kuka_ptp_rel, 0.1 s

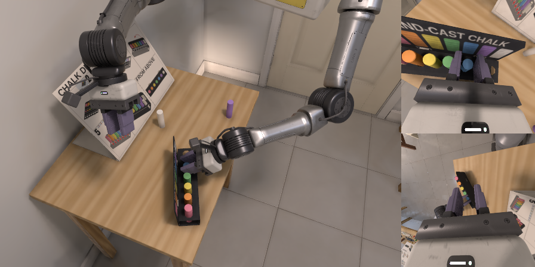R joints 90 7 -81 37 92 -65 -164, 778 -52 331, 38 37 -85, 27 -92 -28, 26. L joints 39 15 -42 73 -121 43 -29, 660 37 85, 51 -66 -56, -79 -61 0, 27. Torso joints 350. Base. Camera 1025 329 867, -50 -33 -80, -55 83 0

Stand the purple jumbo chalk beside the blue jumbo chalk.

R: PTP_REL {A1 0.01, A2 -0.04, A3 0.01, A4 -0.08, A5 0.01, A6 0.00, A7 -0.04}
L: GRIP(35.5)
